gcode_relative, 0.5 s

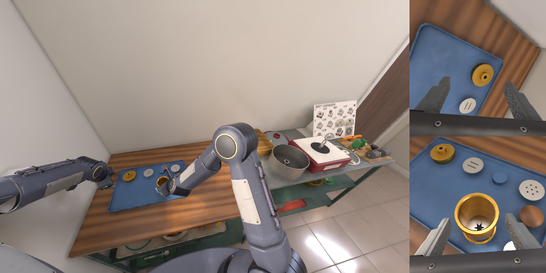R 488 102 106, 58 40 -70, 57 -82 1, 78. L 525 352 175, 44 16 -88, 81 35 47, 78. Base. Camera 56 -17 754, 75 -17 -64, -21 -98 0

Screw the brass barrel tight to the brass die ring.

T1 G91 G1 X4.0 Y3.5 Z-46.5 A8.6 B-11.2 C-0.5 S83.5
T2 G91 G1 X-4.9 Y-63.0 Z-8.7 A-23.7 B11.1 C52.8 S78.0
